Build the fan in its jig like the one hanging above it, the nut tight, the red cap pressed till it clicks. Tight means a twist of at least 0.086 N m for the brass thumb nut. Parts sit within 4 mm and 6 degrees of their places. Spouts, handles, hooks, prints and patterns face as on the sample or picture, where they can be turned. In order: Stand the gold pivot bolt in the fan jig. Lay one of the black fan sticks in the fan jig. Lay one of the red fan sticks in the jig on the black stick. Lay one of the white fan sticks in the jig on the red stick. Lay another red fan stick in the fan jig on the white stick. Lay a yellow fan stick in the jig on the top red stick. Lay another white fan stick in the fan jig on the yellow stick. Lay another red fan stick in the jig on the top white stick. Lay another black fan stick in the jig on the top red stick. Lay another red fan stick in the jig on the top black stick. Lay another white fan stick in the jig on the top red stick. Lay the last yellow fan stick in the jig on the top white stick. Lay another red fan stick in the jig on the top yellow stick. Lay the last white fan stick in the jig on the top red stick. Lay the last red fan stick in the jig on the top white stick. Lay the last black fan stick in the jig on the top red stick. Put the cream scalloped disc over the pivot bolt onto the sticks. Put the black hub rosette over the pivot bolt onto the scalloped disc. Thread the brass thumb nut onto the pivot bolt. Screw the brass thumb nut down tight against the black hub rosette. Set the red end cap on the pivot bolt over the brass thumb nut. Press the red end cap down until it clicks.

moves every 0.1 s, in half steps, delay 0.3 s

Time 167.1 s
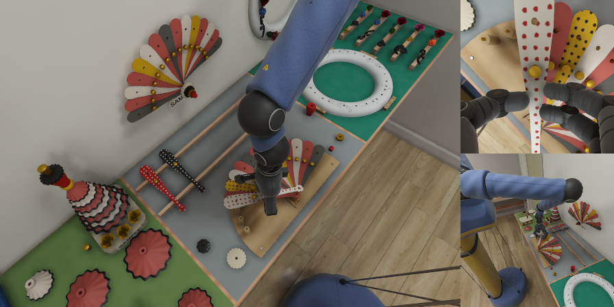C559 R510683319500600499489501599013t500479659i515516660m485514660e563538393

hold
hold
hold
R501502496503498503500
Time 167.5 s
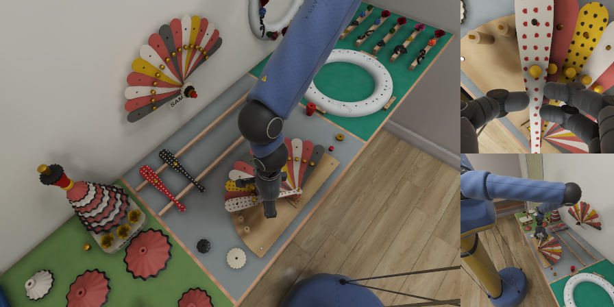C559 R511689319500600499489501599013t500479659i515516660m485514660e563542392

R501508496504496504500
R500514494
R500514494501498501500
R501514496
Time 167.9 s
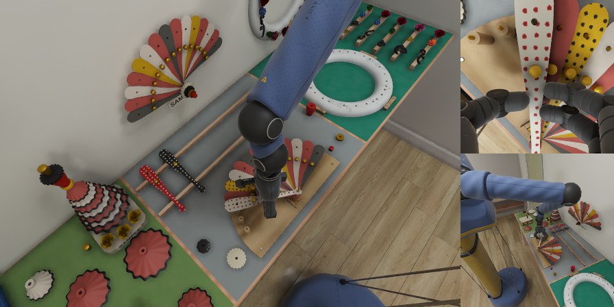C559 R510689319499600500489500599013t500479659i515516660m485514660e563542392

R500510497501500501500
R501506499
R501500499
hold
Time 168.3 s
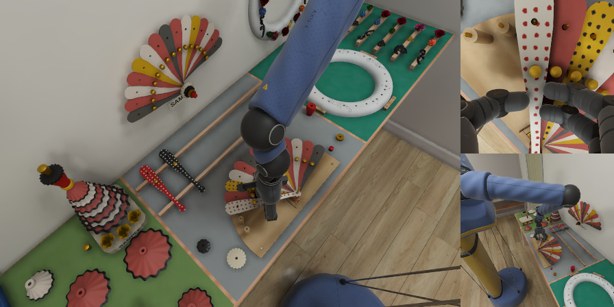C559 R511693318498600501487498599013t500479659i515516660m485514660e563545391

hold
R500498497t500502499m500499500
Rt500501500i500499500
Rt500499500i500501500m500501500
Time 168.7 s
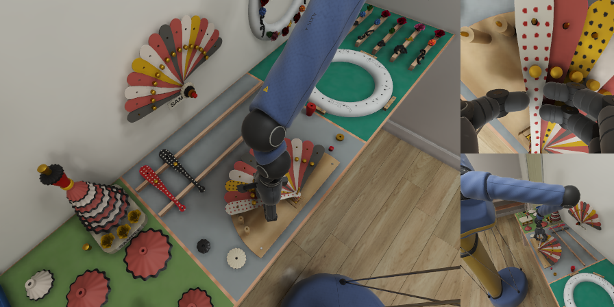C559 R511694318498600502487498599013t500479659i515516660m485514660e563546391

Rt500498500i500502500m500502500
Rt500496500i500504500m500504500
Rt500495500i500505500m500505500
Rt500489500i500512500m500515500
Rt500492500i500511500
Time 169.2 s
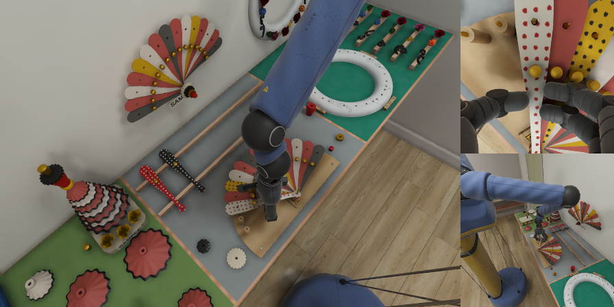C559 R511694318498600502487498599015t500478659i515517660m485514660e563546391

hold
Rt500499500
R500496497
R500486497
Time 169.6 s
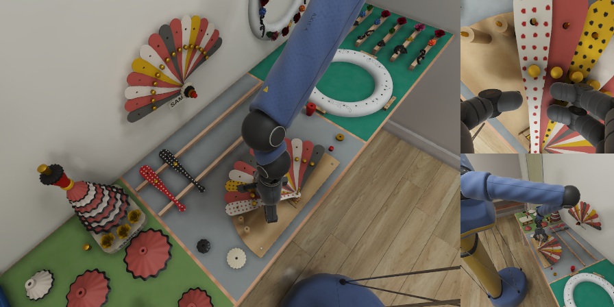C559 R511694318498600502487498599035t500469659i515526660m485526661e563546391

R497474500500502500500e504480507
R489464508500512500500e506474509
R476462515500522500500e503476506
R453472518499530499500e496486501
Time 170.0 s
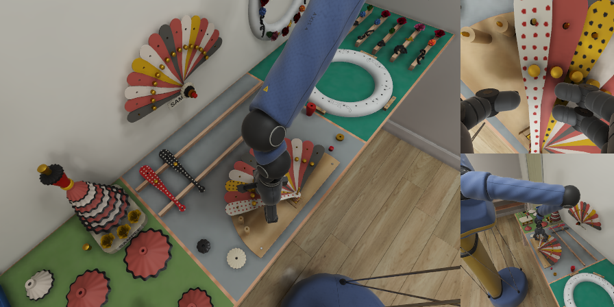C559 R511693318498600502487498599040t500468659i515530660m485530661e563545391

R429480519499536499500e480496491
R408490515500536500500e462500481
R395496508500532500500
R390498502500530500500
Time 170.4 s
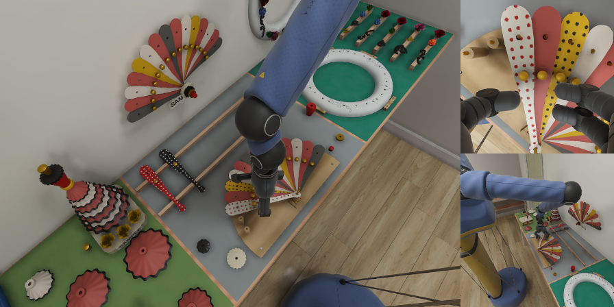C559 R506686321498600501501499600040t500468659i515530660m485530661e562541392

R391498501500532500500
R391498501499532501500
R393500502500530500500
R391500501501530501500
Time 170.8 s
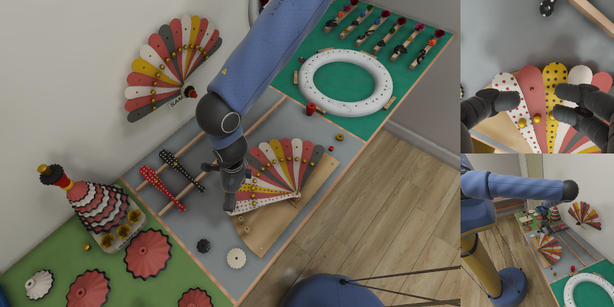C559 R485686324499600501525499597040t500468659i515530660m485530661e552542386

R388498501501530501500
R390500502501530501500
R393504502501530501500
R400516509501528501500
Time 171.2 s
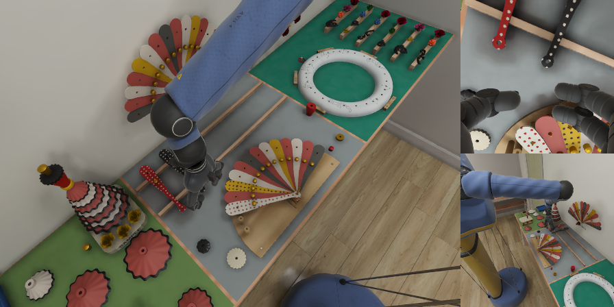C559 R462686325500600500547500588040t500468659i515530660m485530661e539545377

R408526518501526501500
R423538525500520503500
R440546528500516503500
R463540525501512501500
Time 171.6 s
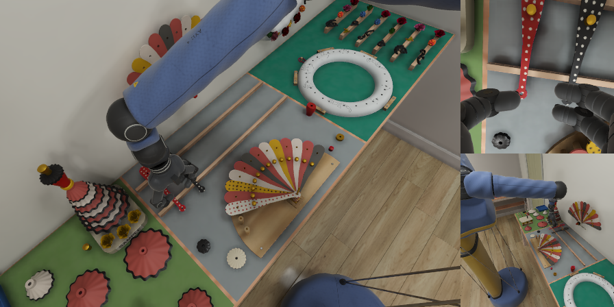C559 R439688327501600500565500576040t500468659i515530660m485530661e526550365

R480526517
R491512506503502503500
R499502501
hold
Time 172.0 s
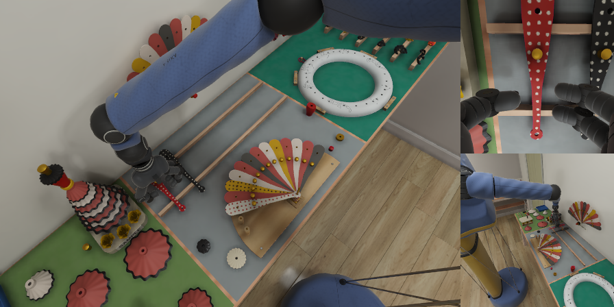C559 R426697332501600499574500567040t500468659i515530660m485530661e519557354

hold
R496508501t500507500i500495500m500495500
R491518506
R494520506i500495500m500494500
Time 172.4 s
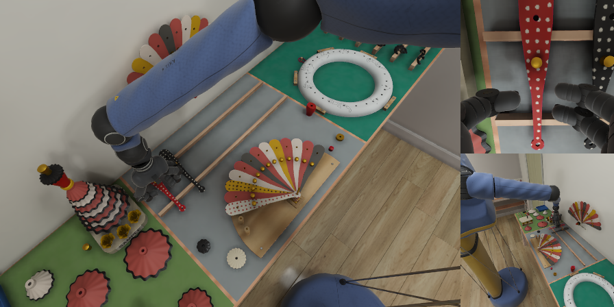C559 R425698334500600500575500567040t500468659i515530660m485530661e518558353

R497516503t500503500i500495500m500494500
R500508500i500495500m500494500
R500504497t500502500i500495500m500494500
Rt500503500i500495500m500494500
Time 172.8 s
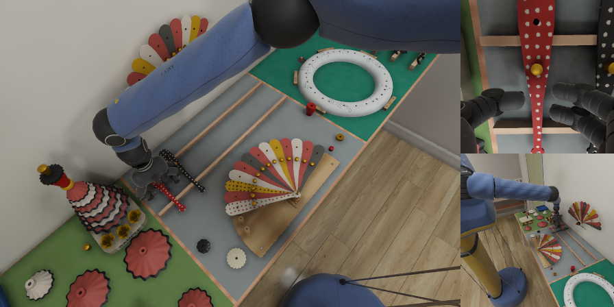C559 R424701335500600500575500567029t500474659i515526660m485526660e517561350

Rt500504500i500495500m500494500
Rt500504500i500495500m500494500
Rt500504500i500494500m500494500
Rt500500499i500499499m500499499
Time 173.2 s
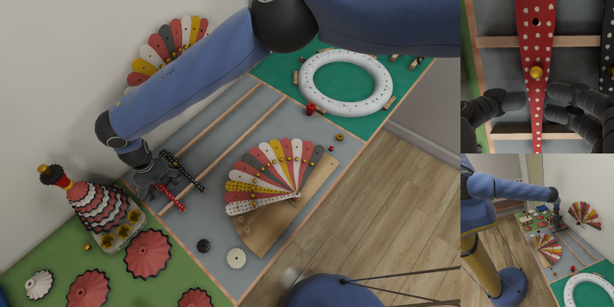C559 R424703335500600500575500567021t500476659i515520660m485519661e517562350

Rt500501498i500498498m500498498
Rt500502498
Rt500503499i500498499m500498499
R500496497
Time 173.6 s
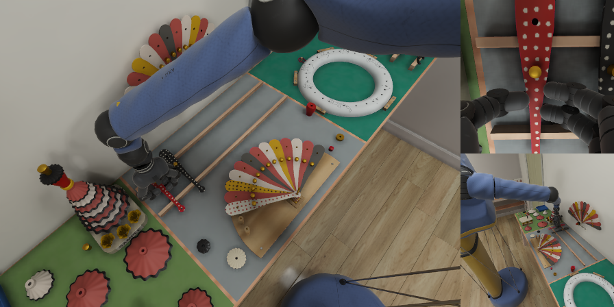C559 R424703335500600500575500567014t500479659i515516661m485514661e517562350

R503486494
R509472492
R517448486500494500500i500497499
R528428480500486500500
R538414479500476500500
